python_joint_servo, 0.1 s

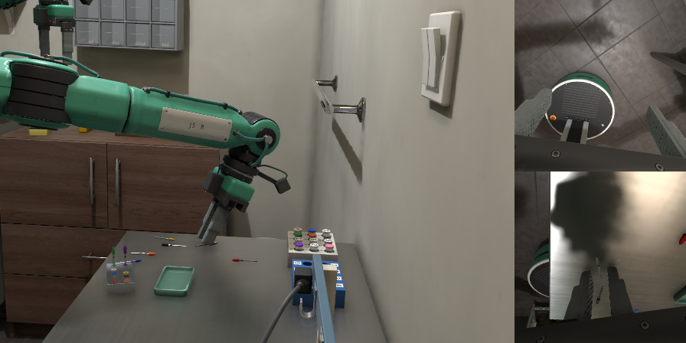R joints 82 52 -96 38 100 -103 7, 599 -631 19, -39 16 -91, -37 -93 0, 18. L joints 102 6 -78 78 -80 105 -105, 574 -72 306, 0 0 -100, 0 -100 0, 110. Torso joints 584. Camera -43 -1442 392, 67 71 -23, 73 -68 4
right.servo_j([1.425, 0.908, -1.668, 0.667, 1.738, -1.795, 0.127])
right.gripper.move(0.018)
left.servo_j([1.789, 0.099, -1.356, 1.368, -1.402, 1.841, -1.827])
left.gripper.move(0.110)
torso.move(0.584)

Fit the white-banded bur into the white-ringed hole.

right.servo_j([1.416, 0.902, -1.666, 0.657, 1.737, -1.787, 0.120])
